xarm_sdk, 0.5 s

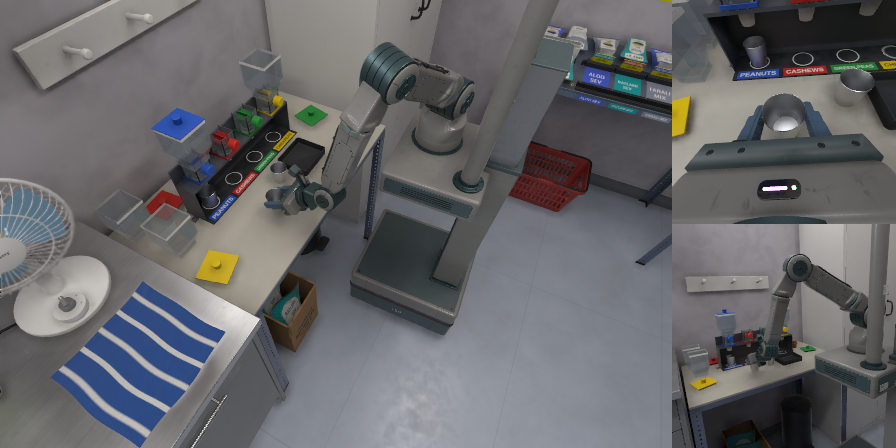R 443 398 69, 87 -1 -50, -1 -100 0, 54. Base. Camera -49 995 940, 25 -54 -80, -90 -43 0
arm.set_servo_cartesian([442.5, 398.3, 69.3, 179.5, -59.9, -0.3])
arm.set_gripper_position(417)
base.move(0.0, 0.0, 0.0)

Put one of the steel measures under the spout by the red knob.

arm.set_servo_cartesian([560.6, 348.1, 65.1, 179.4, -59.9, -1.2])
arm.set_gripper_position(341)
